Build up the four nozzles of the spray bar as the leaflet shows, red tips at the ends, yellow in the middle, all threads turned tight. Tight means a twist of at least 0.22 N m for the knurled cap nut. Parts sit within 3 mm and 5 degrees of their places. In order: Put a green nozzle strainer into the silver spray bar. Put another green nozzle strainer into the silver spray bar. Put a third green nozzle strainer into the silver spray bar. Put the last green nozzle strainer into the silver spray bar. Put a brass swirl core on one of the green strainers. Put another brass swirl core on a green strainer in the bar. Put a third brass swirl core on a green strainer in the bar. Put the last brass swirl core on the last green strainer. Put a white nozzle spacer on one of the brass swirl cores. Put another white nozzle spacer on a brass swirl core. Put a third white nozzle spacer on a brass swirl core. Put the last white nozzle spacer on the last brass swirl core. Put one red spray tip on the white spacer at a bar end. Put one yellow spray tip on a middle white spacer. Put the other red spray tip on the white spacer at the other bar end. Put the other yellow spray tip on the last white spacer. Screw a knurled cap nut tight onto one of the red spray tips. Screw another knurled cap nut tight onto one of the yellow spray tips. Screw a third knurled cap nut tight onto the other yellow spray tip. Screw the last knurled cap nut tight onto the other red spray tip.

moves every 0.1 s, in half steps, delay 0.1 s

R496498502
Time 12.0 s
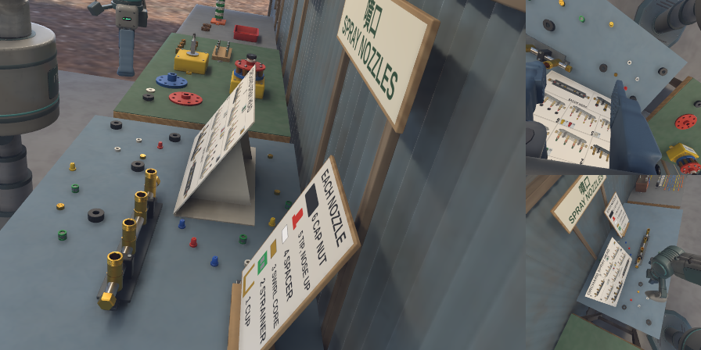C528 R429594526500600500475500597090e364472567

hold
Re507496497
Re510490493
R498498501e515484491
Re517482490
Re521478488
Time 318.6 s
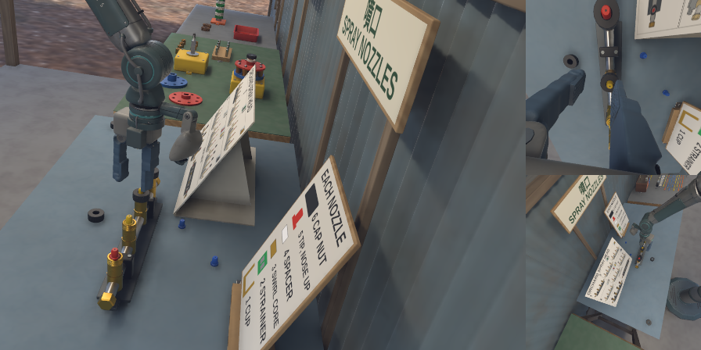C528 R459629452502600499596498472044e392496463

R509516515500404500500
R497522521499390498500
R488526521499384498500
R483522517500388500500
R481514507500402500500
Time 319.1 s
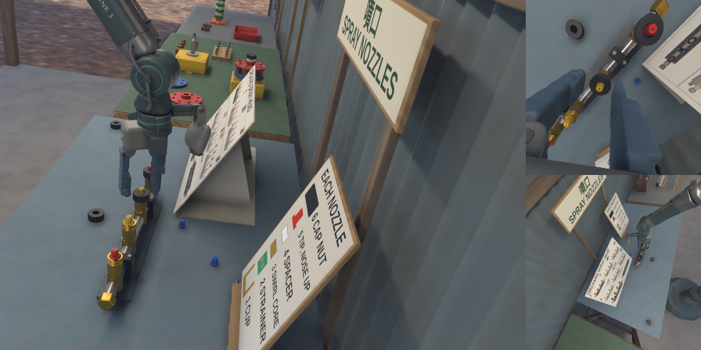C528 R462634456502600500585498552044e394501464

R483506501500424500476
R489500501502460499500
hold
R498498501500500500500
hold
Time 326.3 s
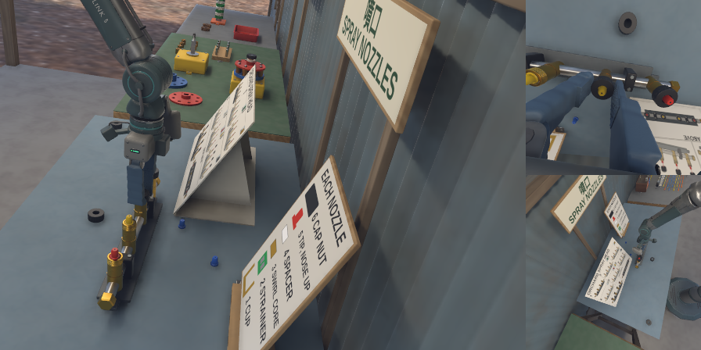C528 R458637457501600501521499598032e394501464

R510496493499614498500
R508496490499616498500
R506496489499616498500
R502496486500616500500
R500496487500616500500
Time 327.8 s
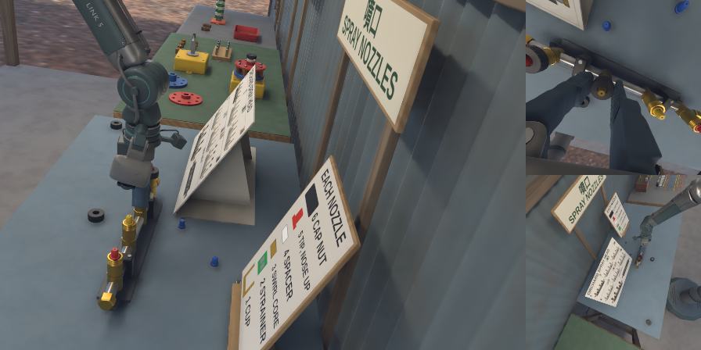C528 R457638449501600499511499401033e393501460

R499494503
hold
R499494503502502499511
hold
hold
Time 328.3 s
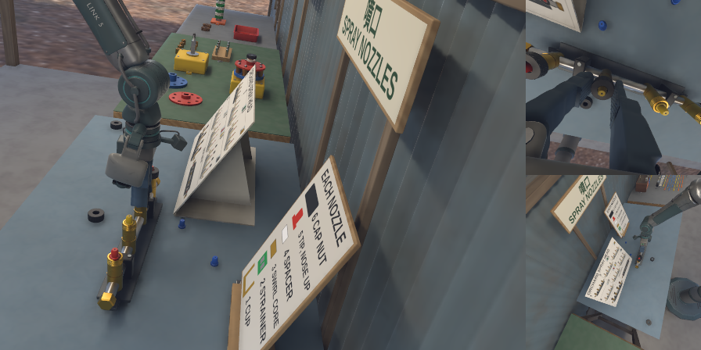C528 R457638449500600499506499400036e393502461

hold
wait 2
R498474501
R495454504500496500500
R485444534499490498500
R471456571500484500500
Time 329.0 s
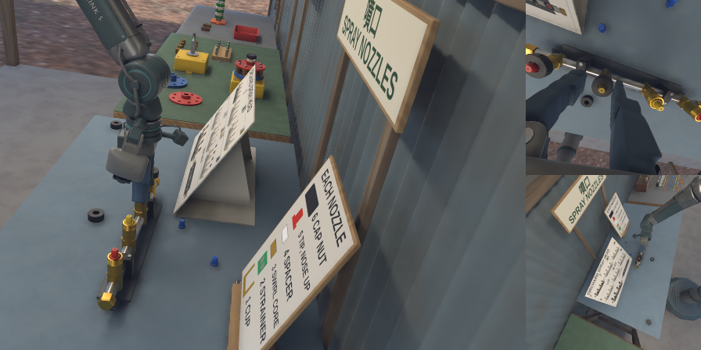C528 R458633449501600499506499400043e392498461

R466470597500480500500
R463488605501478502500
R461498606500478500500
R461502606500476500500
R460504609500474500500
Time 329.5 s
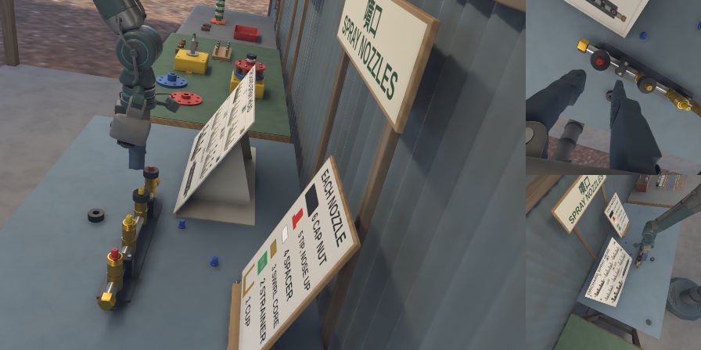C528 R450627471501600499523498403043e388488474

R462504608503474501500
R462504608503472501500
R461504606503472501500
R462504608500472500500
R461504606500472500500
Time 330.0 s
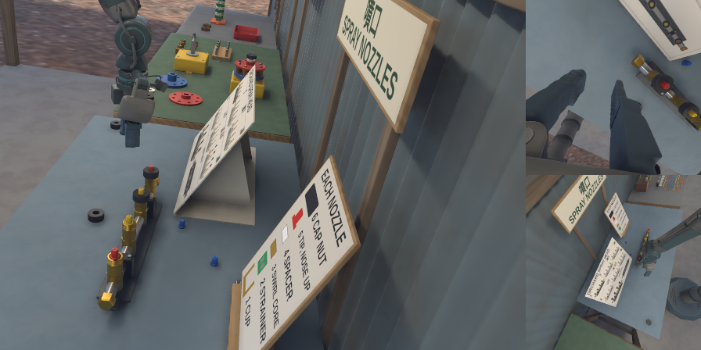C528 R441629499501600499545499411043e385486490

R462504608502470499500
R461504606503470501500
R461504606501472502500
R461504606501472502500
R462504608503472501500
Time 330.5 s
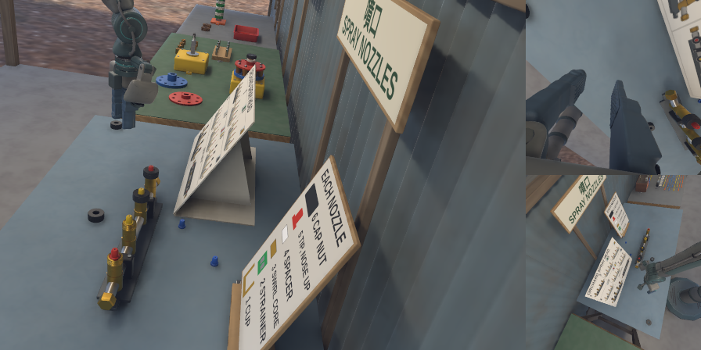C528 R431631526501600499566499425043e381486508

R462504608502472499500
R463506605502474499500
R462510604503474501500
R464518603503476501500
R465526600501476502500
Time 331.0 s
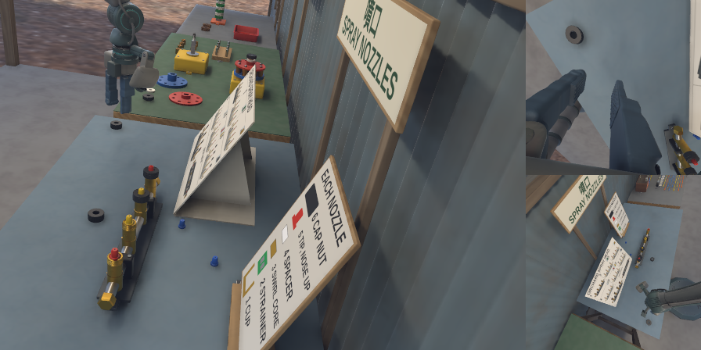C528 R422633554501600500582499443043e374490524

R465544591500478500500
R472556577502480499500
R481560549502484499500
R491550524503488501500
R496528506
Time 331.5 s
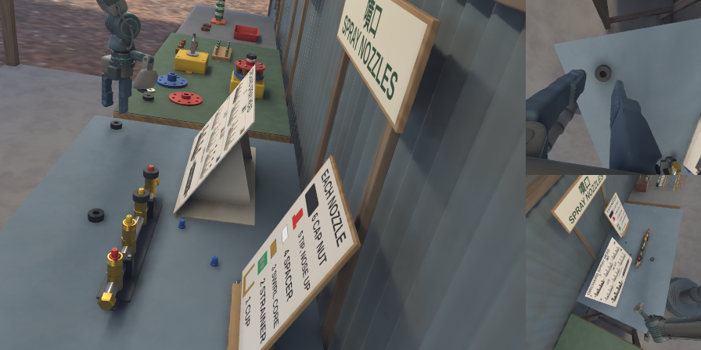C528 R414645576501600499591499460043e371503539

hold
hold
hold
R499498498
hold
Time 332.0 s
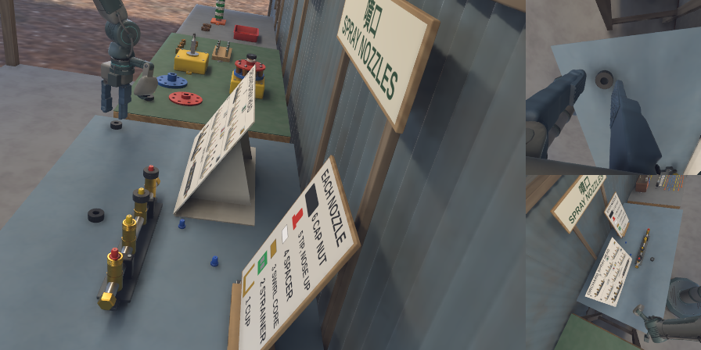C528 R414649577500600500593500462043e371506540

R500498496
hold
hold
hold
R498510496
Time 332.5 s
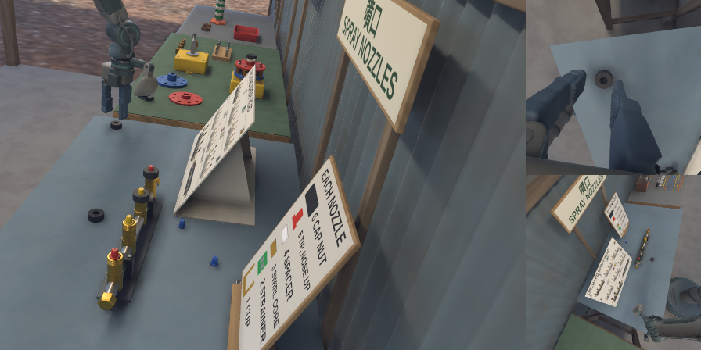C528 R414649577500600500592500462043e371507540

R498524496
R498532496
R498528496
R498520496
R499514498
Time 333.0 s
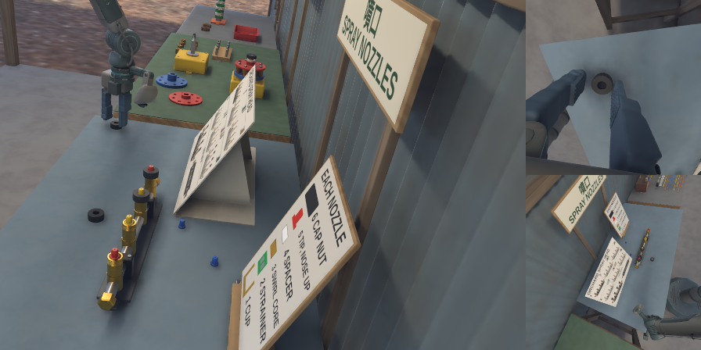C528 R414656576500600500592500462043e373511541

R499510498
hold
R497500499
R497498499501500497476
hold
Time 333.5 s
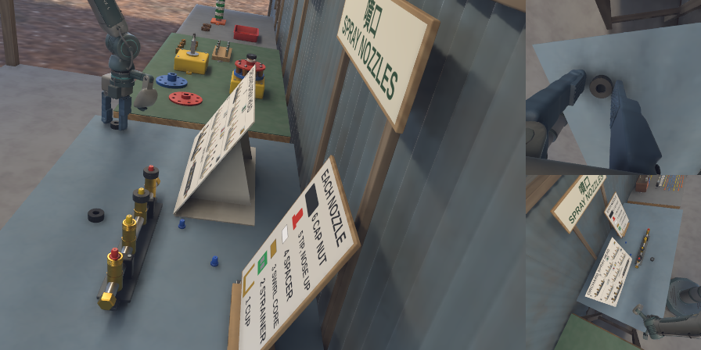C528 R414658577500600500592500462043e373514541

R498496496500500500500
hold
hold
hold
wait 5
R499472494500494500500
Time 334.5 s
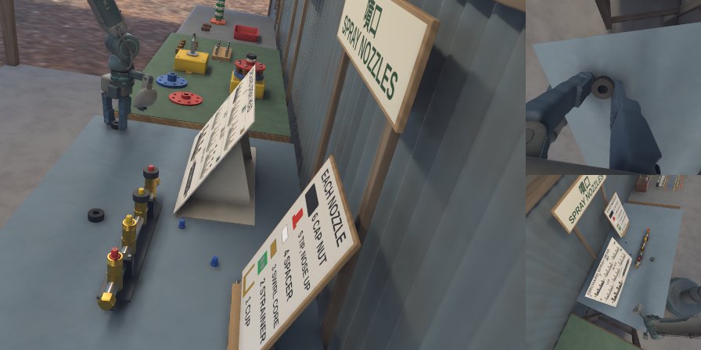C528 R414658576501600500592499462032e373514541

R502446481500484500500
R514430445500466500500
R523438408500448500500
R530448385500434500500
R531460376500428500500
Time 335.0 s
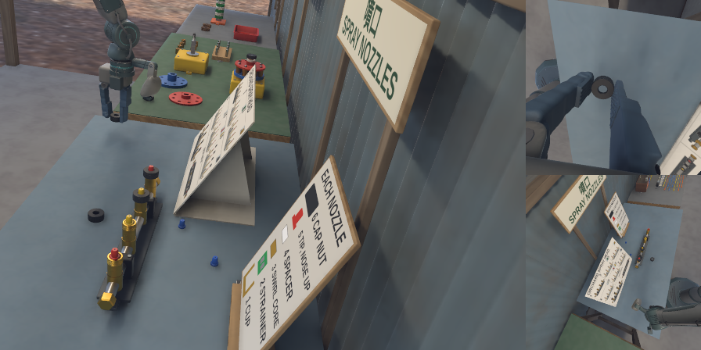C528 R418645564501600501599499489032e374502534

R532468373498422501500
R533472372497418499500
R534474374497416499500
R532474375499414498500
R531474377500414500500
